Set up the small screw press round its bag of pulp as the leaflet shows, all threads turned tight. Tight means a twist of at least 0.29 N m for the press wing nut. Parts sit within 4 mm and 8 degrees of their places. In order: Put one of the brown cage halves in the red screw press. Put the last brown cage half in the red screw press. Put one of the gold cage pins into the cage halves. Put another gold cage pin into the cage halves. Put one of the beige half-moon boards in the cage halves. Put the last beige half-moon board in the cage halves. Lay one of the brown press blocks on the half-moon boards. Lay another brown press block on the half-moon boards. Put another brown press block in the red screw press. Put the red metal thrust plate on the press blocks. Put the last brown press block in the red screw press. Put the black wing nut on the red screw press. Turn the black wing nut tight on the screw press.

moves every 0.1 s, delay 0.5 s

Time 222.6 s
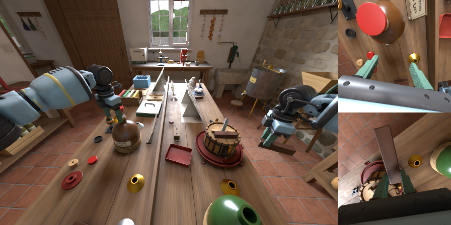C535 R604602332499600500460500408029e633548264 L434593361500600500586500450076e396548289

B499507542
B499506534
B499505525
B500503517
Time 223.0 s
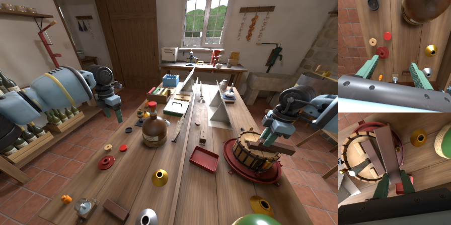C535 R604602332499600501460500408029e634548263 L434593361500600500586500450076e397548290

hold
R501500500
hold
hold
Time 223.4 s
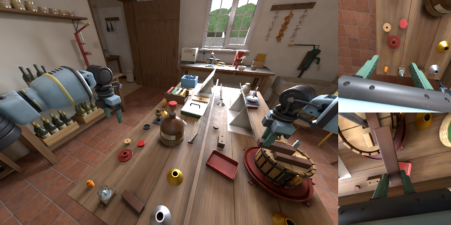C535 R604603332499600501460500408029e634549261 L434593361500600500586500450076e398548292

hold
hold
hold
hold
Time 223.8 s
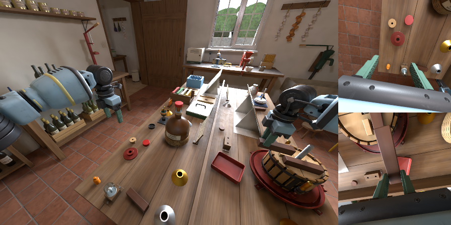C535 R604603332499600501460500408029e635549260 L434593361500600500586500450076e399548292

R504499506
R509499513
R516499524
R522498533500501499500
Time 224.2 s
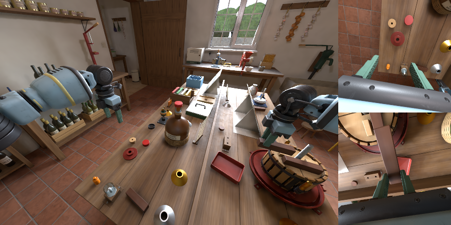C535 R604602332499600501460500408029e635549260 L434593361500600500586500450076e399548292

R527498537
R530499535500501499500
R535501524
R539504511500501499500
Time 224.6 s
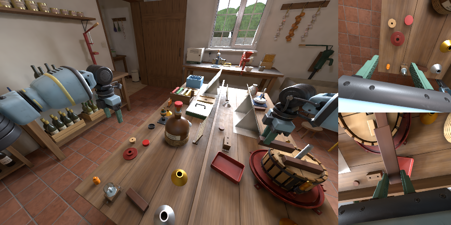C535 R608602338498600501460500408029e633548264 L433593361500600500586500450076e399548293

R544508497
R546510487
R542512482500501499500
R532514481
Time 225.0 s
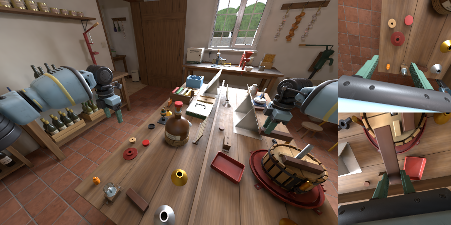C535 R621602351498600500459499409029e625549274 L434593361500600500586500450076e399548292

R518517481
R506518482
R499515486
R497509491
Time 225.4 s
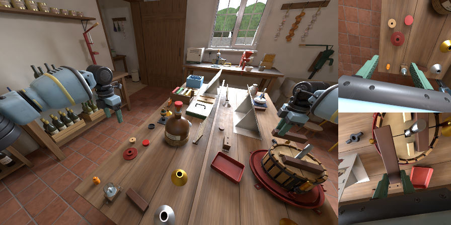C535 R639607348499600500457500409029e627552271 L433592361500600500586500450076e399548293

R497505496
hold
R500500500
hold
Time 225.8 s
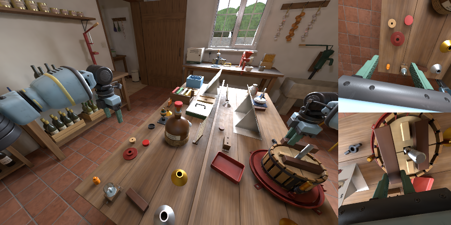C535 R644614340499600500457500410029e633554264 L433593361500600500586500450076e399548293

hold
R500501499500501500500
R499503499
R499507498
R499510498
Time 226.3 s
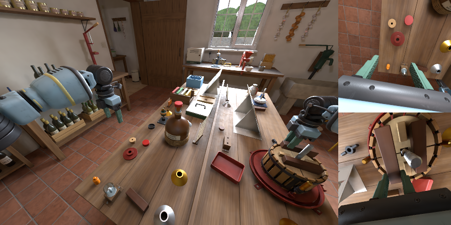C535 R643615339499600500457500410029e634555263 L433593361500600500586500450076e399548293

R499512498
R499511499e500500499
R500509500
R500505500501500500510
R500503500501500500506
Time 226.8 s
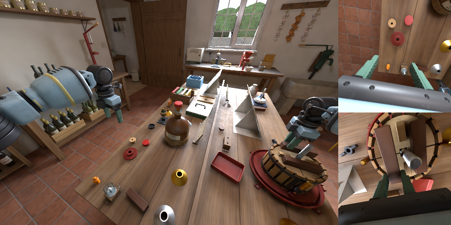C535 R643617339499600500456500410029e634556262 L434593361500600500586500450076e399548293

hold
hold
hold
hold
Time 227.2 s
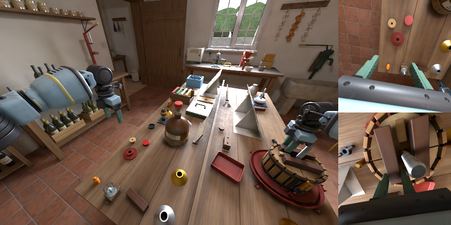C535 R643622338499600500456500410029e634556262 L434592361500600500586500450076e399548292

R500493500
R499486500
R497478499500497500500
R492475498499492500525
R483480495499483500500
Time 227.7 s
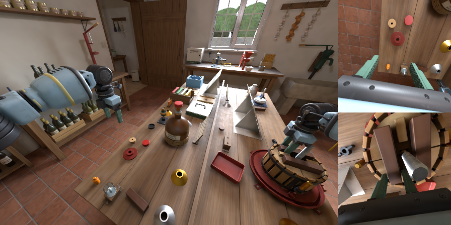C535 R643622338499600501456501410035e634556262 L434592361500600500586500450076e399548292

R473489493500474500500
R466497491500468500500
R462502490499464500500
R461505490499462500500
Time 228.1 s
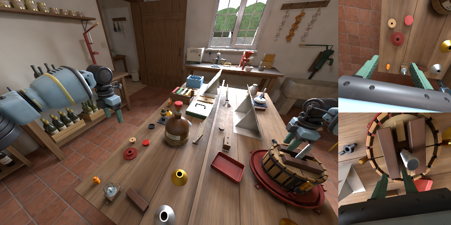C535 R641614338499600501461500408040e635553261 L433592361500600500586500450076e399548292

R460504490500461500500e501498498
R460503490500462501500e500497500
R460503490499462501500
R460505489499462500500
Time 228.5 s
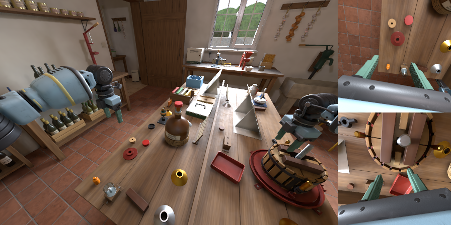C535 R628611334500600501506501400060e637553257 L433592361500600500586500450076e399548293

R460503490500462500500
R460504490500462500500
R461504490499462500500
R461504490499462500500e493497511
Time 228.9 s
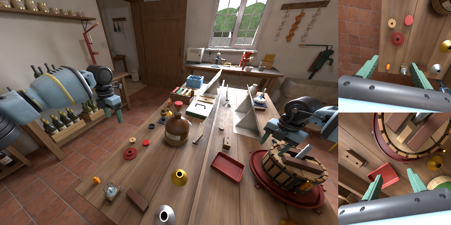C535 R610613330500600500560500420060e637552257 L434593361500600500586500450076e399548293

R460503490499462500500
R460503490500462500500
R461504489500462501500
R461504489499462501500
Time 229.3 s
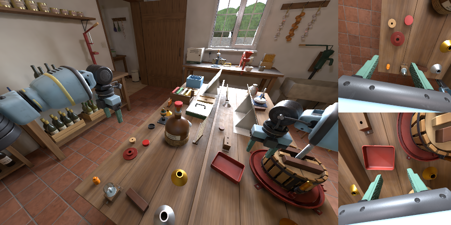C535 R593614325501600501594500467060e635553260 L434592361500600500586500450076e399548293

R460504490499462500500e486498519
R460503490500463500500e482497521
R461503490500463500500e482499520
R461503490500462500500e479500521
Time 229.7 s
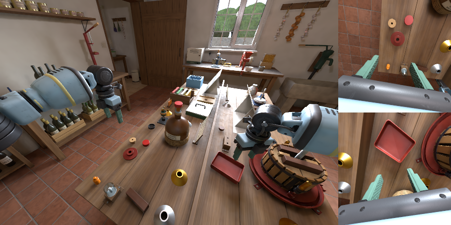C535 R576616321500600501597499524060e631553267 L434593361500600500586500450076e399548293

R460505489499462500500e478501521
R460503490500462500500e476501521
R460503490500462500500e473501521
R461504490499462500500e472502520
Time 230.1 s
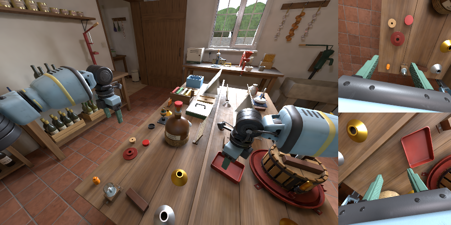C535 R558617316500600501569499572060e624552275 L434592361500600500586500450076e399548292

R461503490499462501500e471501519
R461504489500462501500e469502518
R461504490500462500500e467502517
R460503490500462500500
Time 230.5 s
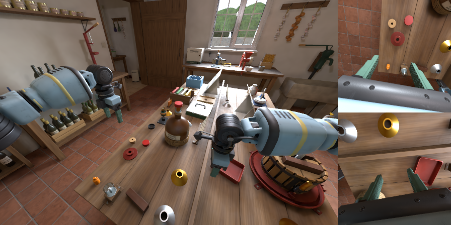C535 R541619312500600501518499598060e613553285 L433593361500600500586500450076e399548293

R460504490500462500500
R460504490500462500500
R461503490500462500500
R461503490500462500500
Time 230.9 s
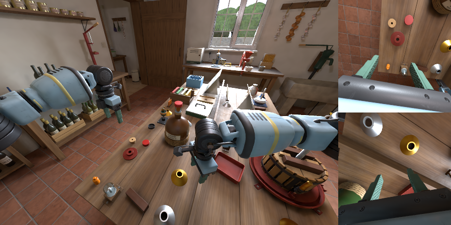C535 R524621307499600501461499592060e599553293 L433592361500600500586500450076e399548292

R461503490500462500500
R460504490500462500500e461501505
R460504490500462500500e461501503
R460503490500462500500e461503501
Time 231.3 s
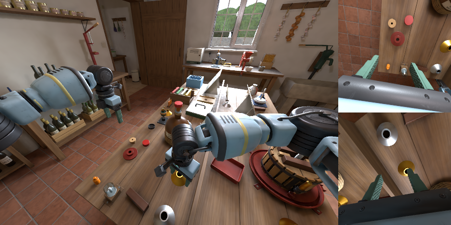C535 R506623303499600500417499556060e583555299 L433593361500600500586500450076e399548293

R461504490499462500500e462504499
R466508491499462501500
R472514492500462501500
R482523495501463500500
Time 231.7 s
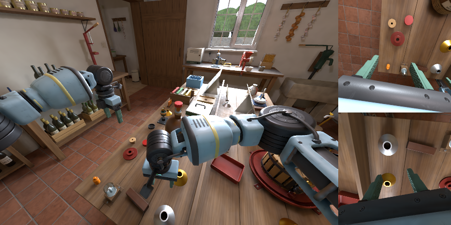C535 R489624298499600500400499502060e566556301 L433593361500600500586500450076e399548293

R491532498500466500500
R497537500500474500500
R500536501500484500500
R501528500500492501500
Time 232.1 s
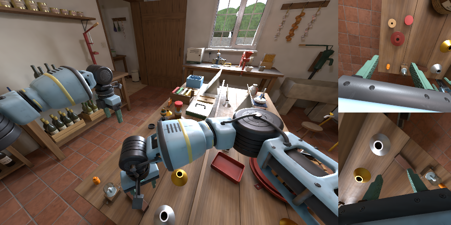C535 R474627294498600499415498447060e551559300 L434592361500600500586500450076e399548292

R500518500
R500509500
hold
hold
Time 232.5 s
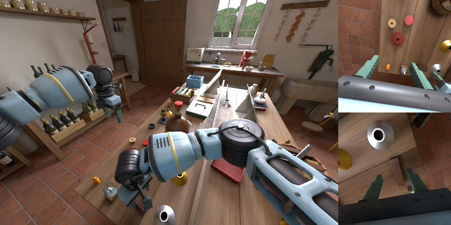C535 R471642293499600498442498419060e546567299 L434592361500600500586500450076e399548292

hold
R500503500500500499496
R500508499501501499500
R500515498
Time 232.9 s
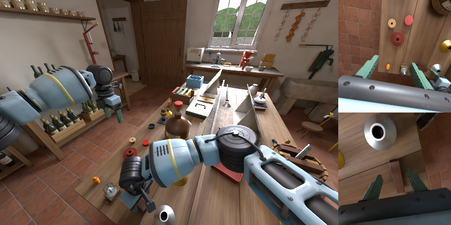C535 R471647293498600499444498417060e546570298 L434592361500600500586500450076e399548292

R499520498500501500500
R499520498500501500500
R500518499
R500513499
R500507500
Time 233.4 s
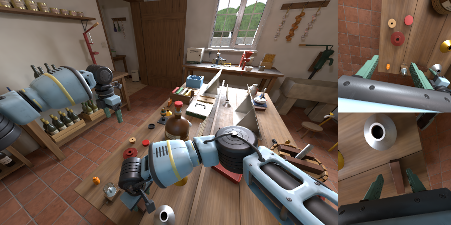C535 R471650293499600499443499418056e545572298 L433592361500600500586500450076e399548292

R500503500
hold
hold
R500500500500501500460
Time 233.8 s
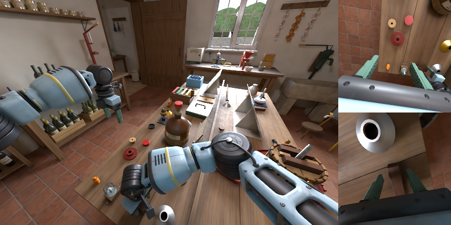C535 R471658292499600499442499419056e544577296 L434592361500600500586500450076e399548292

R500500500500501500460
R500500500500500500460
R500500500500500500460
R500500500500500500470
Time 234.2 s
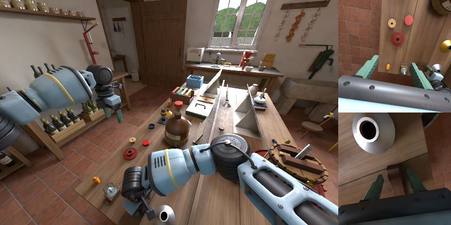C535 R471659292499600499442499419056e544577296 L434592361500600500586500450076e399548292

hold
hold
hold
R500494500
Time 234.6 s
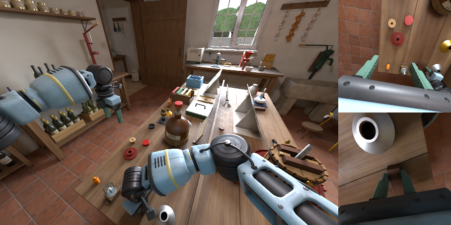C535 R471659292499600499441499419029e544577296 L434592361500600500586500450076e399548292

R500487500
R501476501500503500500
R504466501500508500500
R508457502500517500500
R511453503500525500500
R514450504500531500500
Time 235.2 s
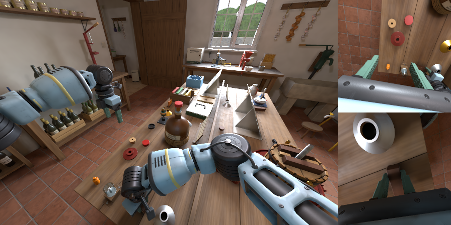C535 R471657292499600499442499419029e544575297 L434592361500600500586500450076e399548292

R515448504500534500500
R516447504500535500500
R517449505500535500500e520469501
R521456506499535500500e524472500
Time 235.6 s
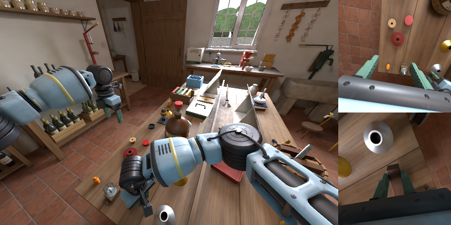C535 R474639293499600500424499435029e550566300 L434592361500600500586500450076e399548292

R527464508499535500500
R537478511500535500500
R545488515501535500500
R551496515500535500500
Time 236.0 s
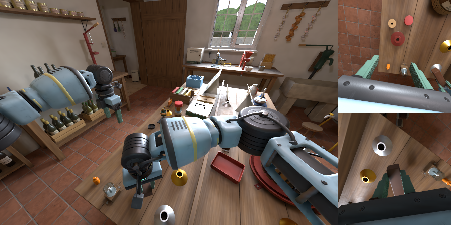C535 R481617295499600500402499481029e559553301 L433593361500600500586500450076e399548293

R553498516500535500500
R553498516500535500500
R553498516500535500500e547496482
R552498516500535500500e544496480
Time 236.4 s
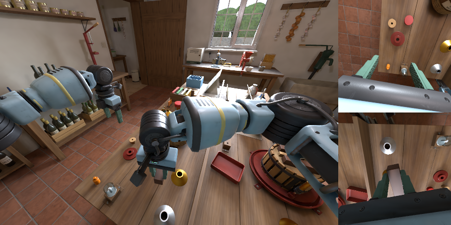C535 R497606300499600500406499533029e575547300 L434593361500600500586500450076e399548293

R552498516500535500500e542498478
R553499516500535499500
R553498516500535499500
R553498516500535500500
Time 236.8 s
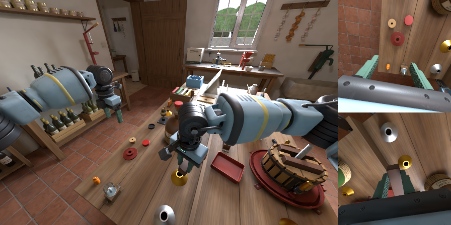C535 R520605307499600500436499576029e597546294 L434593361500600500586500450076e399548293

R553498516500534500500
R553498517500534499500
R553498517501535499500e522499476
R553498516501535500500e519498477
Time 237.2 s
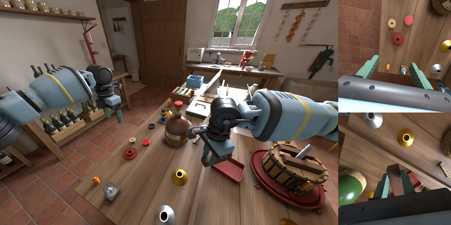C535 R543604314499600500484500599029e614546283 L433592361500600500586500450076e399548292

R552498516500535500500
R552499516500535500500
R553498516500534499500
R553498516500534499500
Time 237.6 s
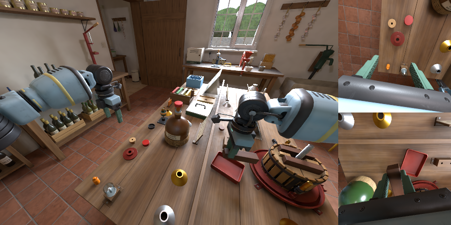C535 R566603321499600500536500593029e626547272 L433592361500600500586500450076e399548292

R553498516500535500500
R553498516500535500500
R553498516500535499500e501497498
R552499516500535499500
